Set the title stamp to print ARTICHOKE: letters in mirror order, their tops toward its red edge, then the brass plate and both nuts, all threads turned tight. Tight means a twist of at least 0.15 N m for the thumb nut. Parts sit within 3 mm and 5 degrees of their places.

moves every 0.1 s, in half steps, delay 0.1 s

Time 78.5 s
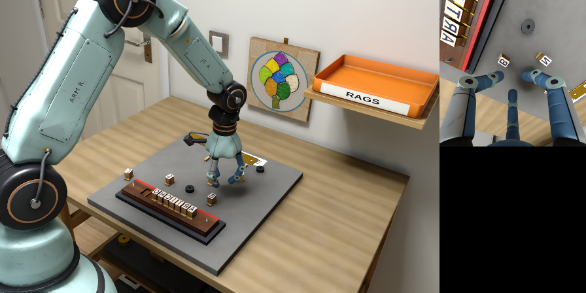C532 R513666474499600500541501591036t500474646i523513647m478513647e462544435

R549528576502458498500
R540530561502464498500
R526520540502476498500
R516508525502486498500
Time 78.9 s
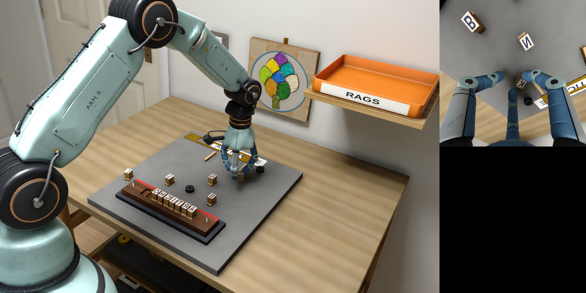C532 R522671487499600500516500599036t500474646i523513647m478513647e469555443

R507502511
R502500502500498500500
R500500500
hold
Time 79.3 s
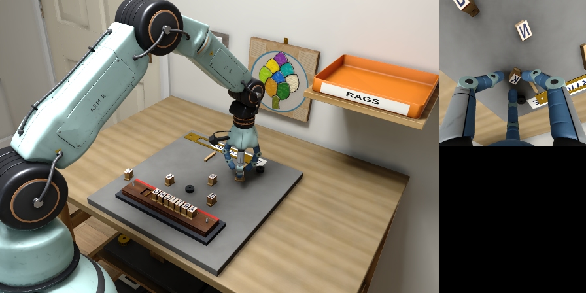C532 R523672489500600500512500599036t500474646i523513647m478513647e469556444

R500502500
R500508498
R502516498
R502520500500502500500
R500520500
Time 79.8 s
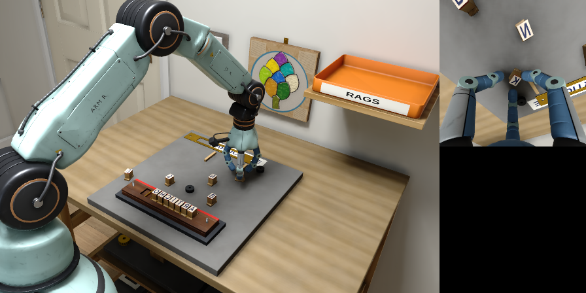C532 R523674488500600500513500599036t500474646i523513647m478513647e470558444

R500516500
R500510500
hold
R500502500
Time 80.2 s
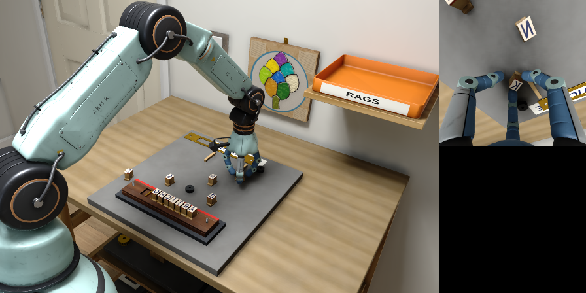C532 R523677488500600500513500599036t500474646i523513647m478513647e471559445

Rt500505500i495497500m505497500
Rt500502500i498499499m502499499
Rt500504499i494497498m506496498
Rt500504500i496498500m504497500
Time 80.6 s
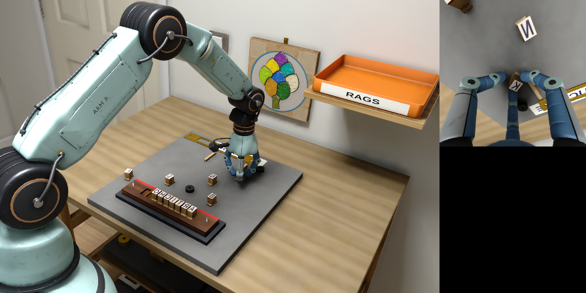C532 R523677488500600500513500599029t500477646i520511646m481511646e471559445

Ri497498501m503498501
Rt500503501i502501501m498501501
Rt500504500m498502500
Rt500502501i499500500m501500500
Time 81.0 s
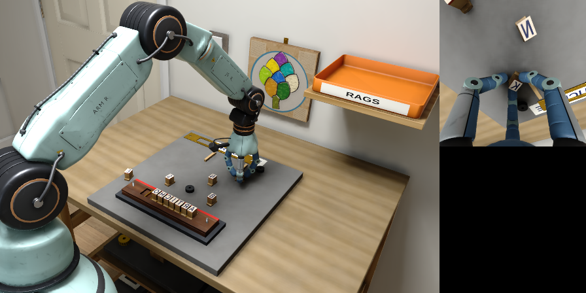C532 R523677488500600500513500599025t500483646i519511647m481511647e471559445

Rt500502499i494497498m506497498
Rt500504497i489494496m511494496
Rt500501500i499500500m501500500
Rt500503500i497499499m504499499
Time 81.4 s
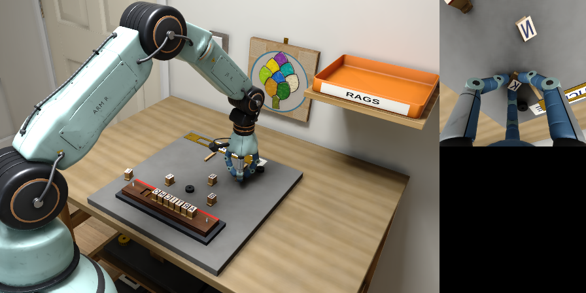C532 R523677488500600500513500599019t500485645i517509646m483508646e471559445

Rt500505499i493497497m508498497
Rt500507497i489495495m511495495
hold
Rm510496495
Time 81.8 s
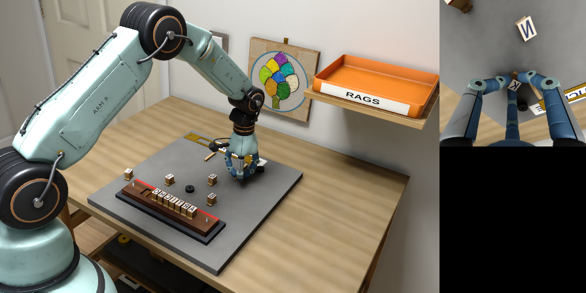C532 R523677488500600500513500599016t500488645i517508646m484507646e471559445

hold
hold
R500492500
R500482500
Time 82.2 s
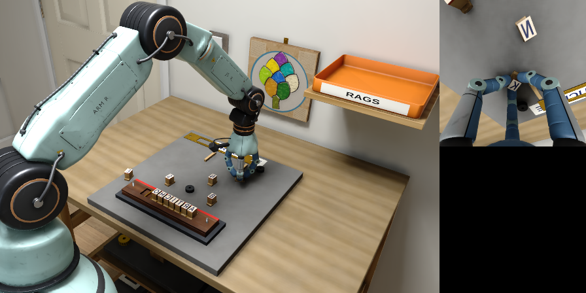C532 R523676488500600500513500599016t500488645i517508646m485507646e471559445

R498466498500502500500
R494456497500506500500
R481450492500518500500
R466452485500534500500
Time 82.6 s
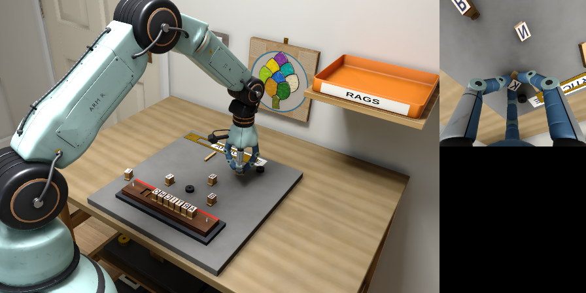C532 R520666487500600500523500597016t500488645i517508646m485507646e467553442

R443460475500552500500
R425470469500570500500m510497495
R412484462500582500500
R406494459500590502500i489497495
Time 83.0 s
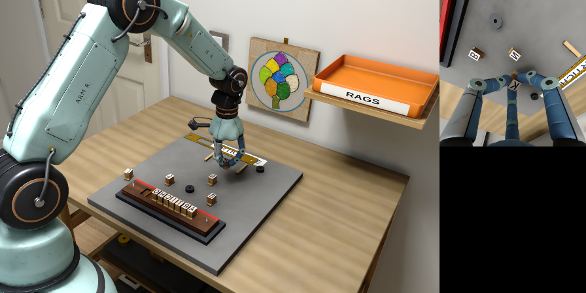C532 R506661481501600500564499577016t500488645i517508646m485507646e456541436

R402500459500592502500
R402500459500592502500
R404500459500592502500
R404500459500592502500
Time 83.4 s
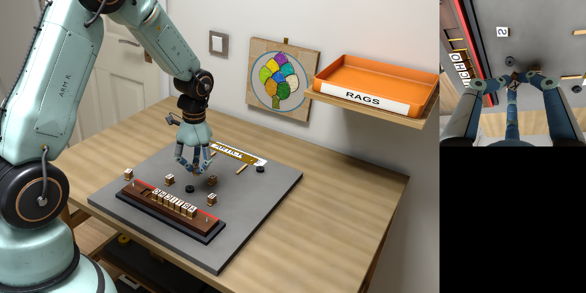C532 R485661472501600500598499518016t500488645i517508646m484507646e445533429

R406500459500592502500
R410502462500586502500
R425506469500572502500
R443512475500554502500
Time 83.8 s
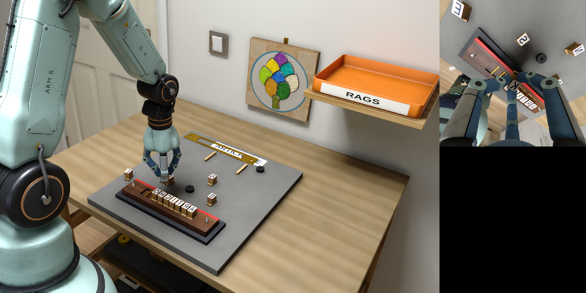C532 R464662463501600500589500454016t500488645i517508646m484507646e435527423

R466524485498534502500
R483534494498518500500
R494530499
R500520500m510498495
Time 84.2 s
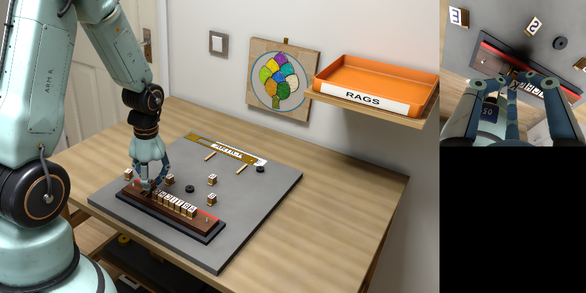C532 R461667462501600499582499443016t500488645i517508646m484507646e436529426

R500510500
hold
hold
Rm510497496
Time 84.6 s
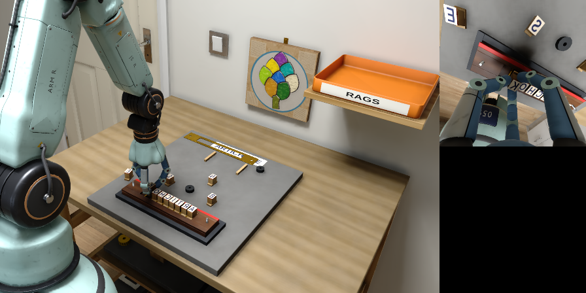C532 R461669462501600499582499443016t500489644i517508646m484508645e436529427

hold
R500502500
R500506498502500498500
R500508498
R500508498
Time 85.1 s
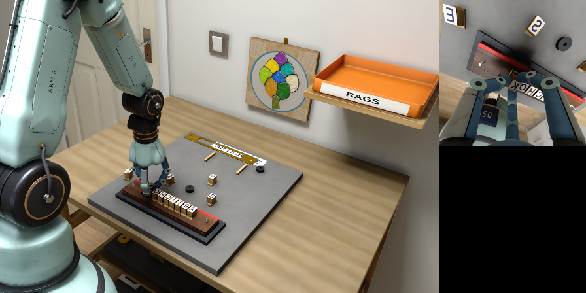C532 R461669462501600500582499443016t500489644i517508646m484508645e437530428

R500508500m511498496
R500508500
R500506500
R500504500t500503499i489497495
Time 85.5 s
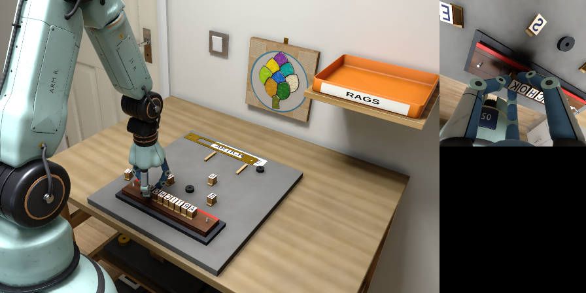C532 R461671462501600500582499443016t500489644i517508646m484508646e437530429

hold
hold
Rt500502499i491498497m508498497
Rt500501500i497499499m503499499
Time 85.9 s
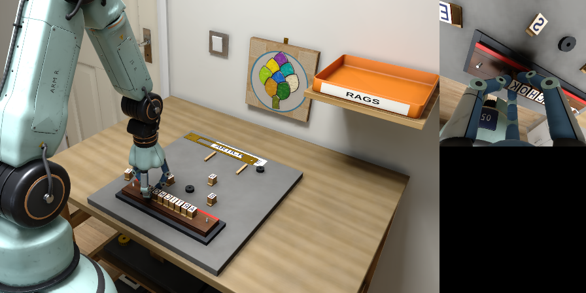C532 R461671462502600500582499443016t500489645i517508646m484508646e437531429

Rt500499500i501500500m499501500
Rt500497500i503501500m497502500
Rt500495500i504503500m496503500
Rt500488501i507505500m493505500
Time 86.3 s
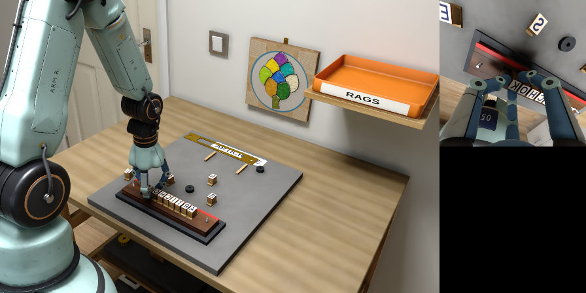C532 R461671462502600500582499443021t500486645i519509646m482509646e437531429

Ri504504500m495504500
Rt500492501i502502500m498502500
R500498500t500496501m500501501
R500492500
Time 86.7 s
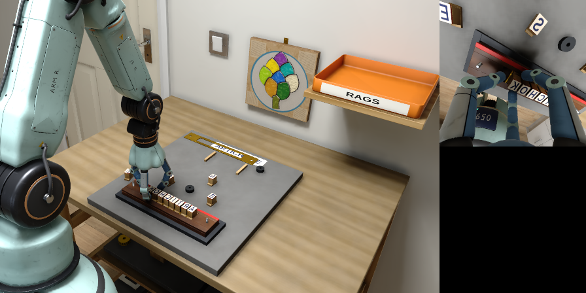C532 R461671462502600500582499443035t500476646i523513646m477513646e437530429

R500486500
R496476504500498500500
R491470509500496500500
R482476522500494500500
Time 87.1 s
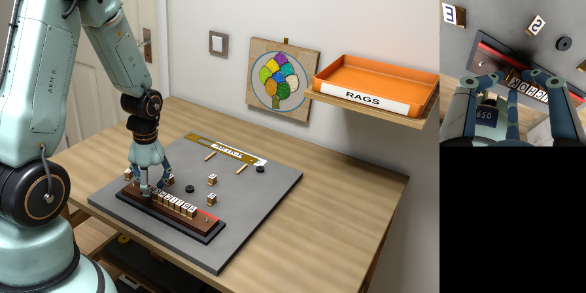C532 R460667462502600500583499444036t500474647i523513646m478513647e435528425

R471488537498490500500
R461496554500486500500
R450504565500484502500
R444516572500482502500
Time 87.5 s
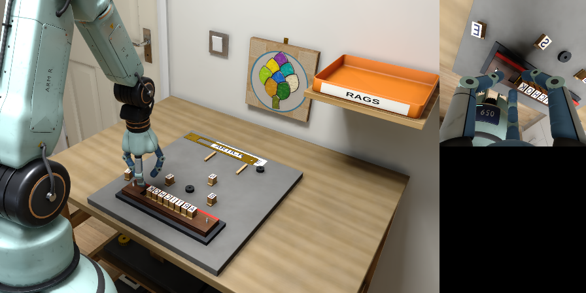C532 R452665473502600500588499453036t500474647i523513646m478513647e432529429

R444526572500480502500
R452528563500482502500
R462524550502488502500
R475516532502492502500
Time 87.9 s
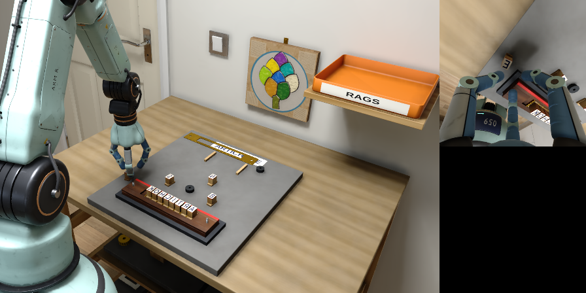C532 R441671487501600499593499464036t500474647i523513646m478513647e430535440

R484508520502494502500
hold
R498500502
hold
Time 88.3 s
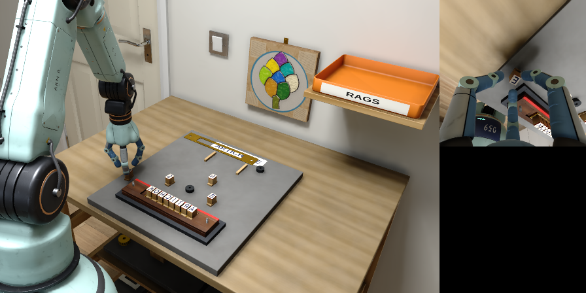C532 R439672489500600500594500467036t500474647i523513646m478513647e430536441

hold
R500508498
R500518498
R500520498498502500500
R500518498
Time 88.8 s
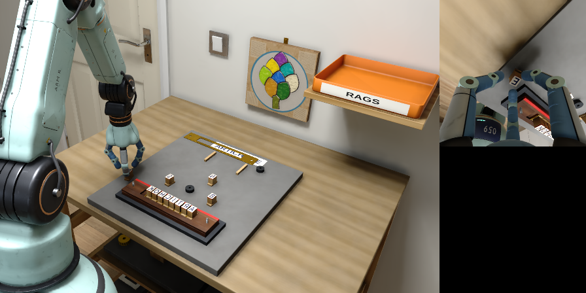C532 R439675489500600500594500466036t500474647i523513646m478513647e430538443

R500514498
R500510498
R500506500
hold
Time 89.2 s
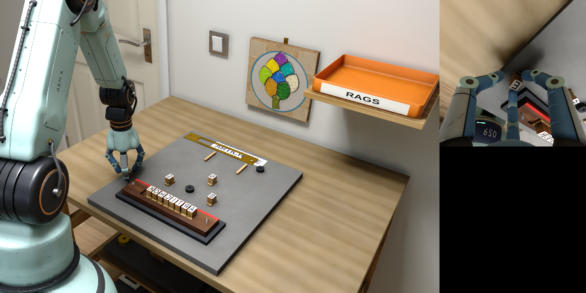C532 R439677489500600500594500466036t500474647i523513646m478513647e430539445

hold
Rt500506500i495498501m506496500
Rt500511500i490495501m509494500
Rt500505500m505497500
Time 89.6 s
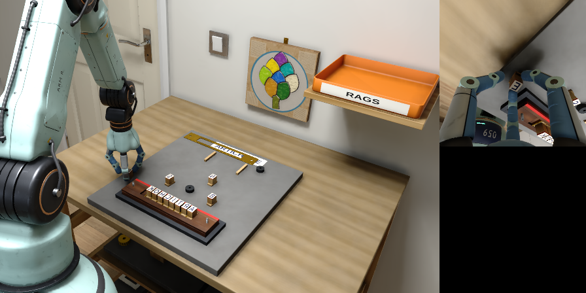C532 R439677489500600500594500466024t500481647i518510647m483510647e430539445

Rt500505500i494497500m505497500
Rt500502499i496498498m504498498
Rt500505498i493497496m509496496
Rt500507496i489494493m513494493
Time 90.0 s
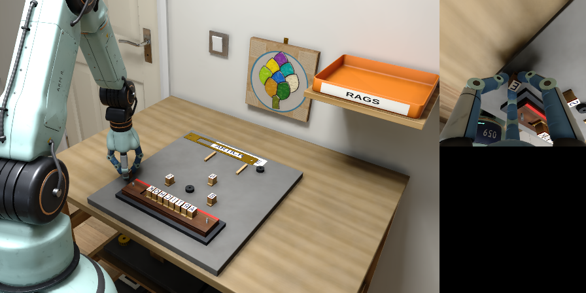C532 R439677489500600500594500466018t500485645i516507647m483507647e430539445

Rt500507497i488495494
hold
Rt500503499
hold
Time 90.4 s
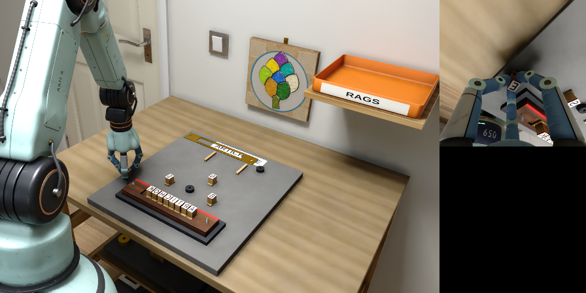C532 R439677489500600500594500466015t500488644i516506646m484506646e430539445

hold
R502492500
R502480500
R502466498
R503456494500502500500
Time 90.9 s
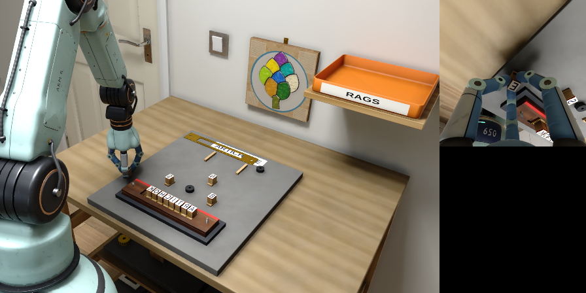C532 R439673489500600500594500466015t500488644i516506646m484506646e430537442

R512452481500506500500
R525454464500510500500m512497495
R541468444500516500500i488498495
R552484431500522500500
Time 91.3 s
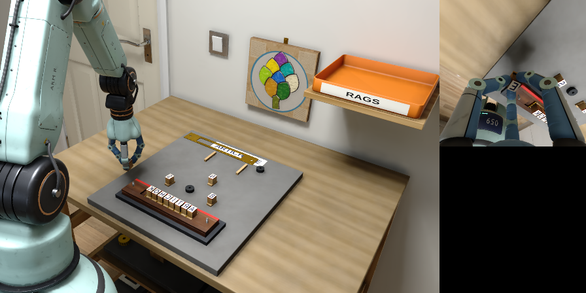C532 R445664481500600500591500459015t500488644i516506646m484506646e430530431

R553496427498522500500
R550500431498522500500
R537502446498516500500
R525504466500510498500
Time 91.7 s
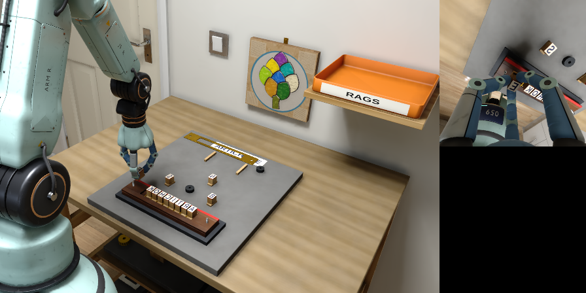C532 R454663468499600500584501446015t500488644i516506646m484506646e432527424

R514514483500506498500
R505524493
R502526500
R500520500m513497495
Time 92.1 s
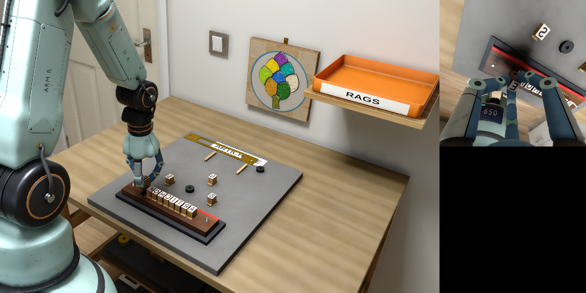C532 R457667464500600500582500443015t500488644i516506646m484506646e435529427

hold
hold
Rm513497494
hold
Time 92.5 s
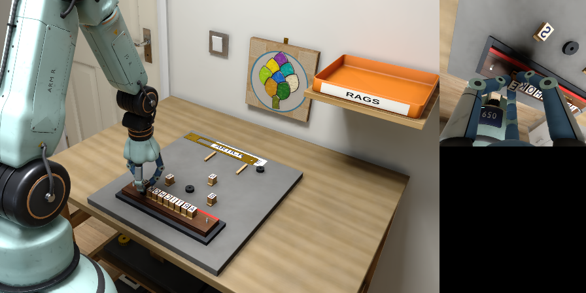C532 R457668464500600500582500443015t500488644i516506646m484506646e435529428

R500502502
R498506502498500498500
R498508502495500494500
R498508502496500496500
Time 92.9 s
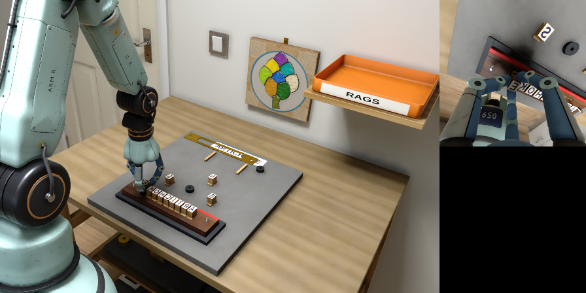C532 R457669464502600498582498443015t500488644i516506646m484506646e435530429

R500508502m513498495
R500508500
R500506500
R500506500m513498494
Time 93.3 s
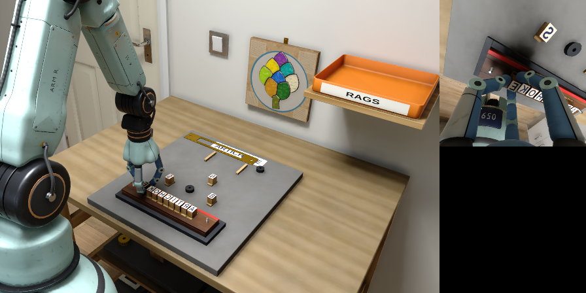C532 R456671465502600497582497443015t500488644i516506646m484506646e435531430

R500506502i488498495
hold
R500502500
hold
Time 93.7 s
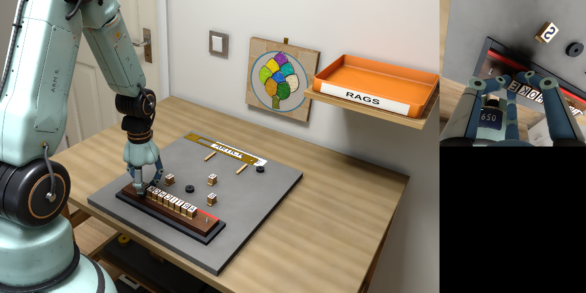C532 R457672465502600497582497443015t500488644i516507646m484507646e436531431

hold
R500498500t500502499i491498496m510498496
Rt500501500i497499499m503499499
Rt500499500i501501500m499501500
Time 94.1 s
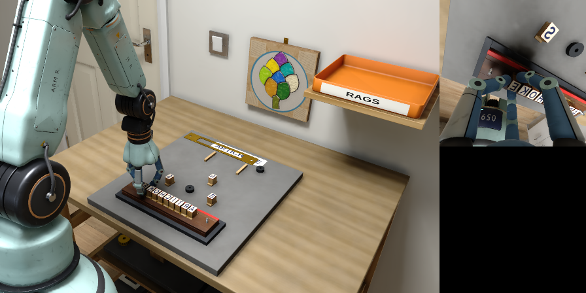C532 R457671465502600497582497443016t500488644i516507646m484507646e436531431

Rt500497500i503502500m497502500
Rt500494500i504503500m496503500
Rt500489501i506505500m494505500
Rt500490502i504504500m496505500
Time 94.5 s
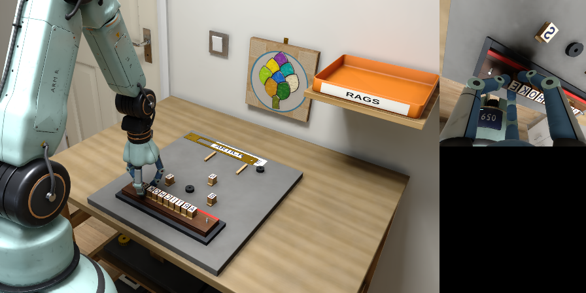C532 R457671465502600497582497443026t500482645i520510646m480509646e436531431

hold
R500496500t500496501
R500482500i500501500
R500468500
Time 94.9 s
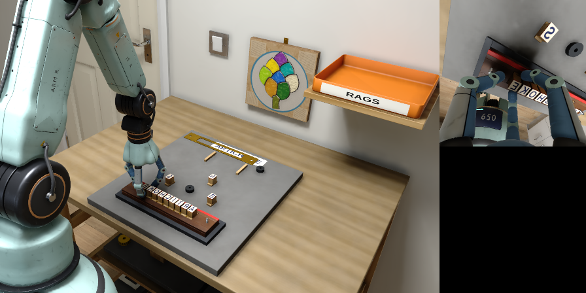C532 R457670465502600497582497443036t500475646i523512646m477513646e435530430

R500468500
R500476500
R500488500
hold
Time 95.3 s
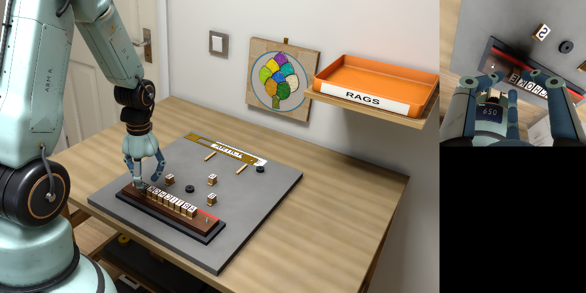C532 R457665465502600498582497443036t500474646i522513646m477513646e433528425

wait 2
Rt500497501i503502501m498501501
Rt500484504i514508504m486508504
Rt500464505i531518505m469518505
Rt500455501i541524501m459524501
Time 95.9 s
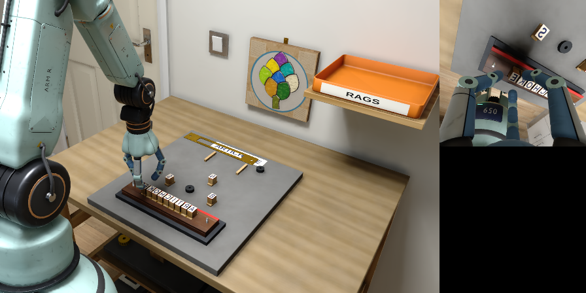C532 R457665465502600497582497443065t500459651i534520650m465520650e433528425

Rt500461497i537521496m464521496
Rt500477495
Rt500487496i510506496
hold
